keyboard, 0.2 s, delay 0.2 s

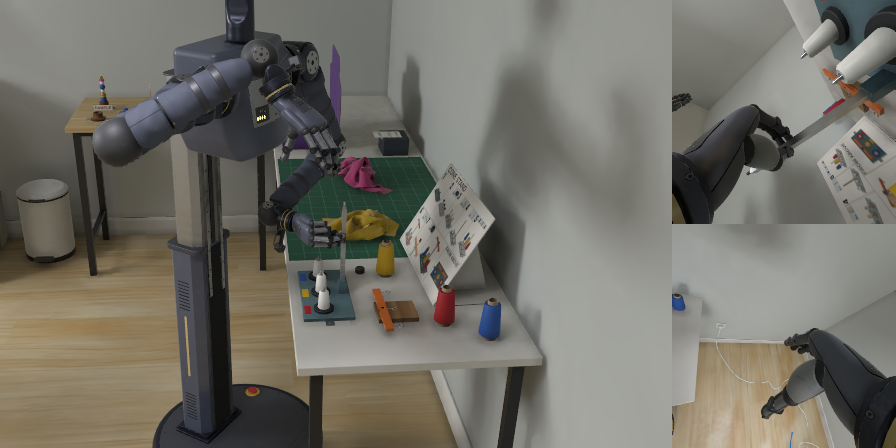R -39 544 1452, 0 100 0, 87 0 -49, 96, tips 15 -12 123, 21 106 124, 4 106 125, -13 107 122, -28 104 102. L 34 935 1923, 100 0 4, -4 -4 100, 5, tips 16 -39 124, 24 -58 126, 6 -58 125, -10 -43 56, -22 -42 51. Base. Camera 1903, 1 42 91, 100 -2 0

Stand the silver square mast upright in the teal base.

L> f12 w1 x5
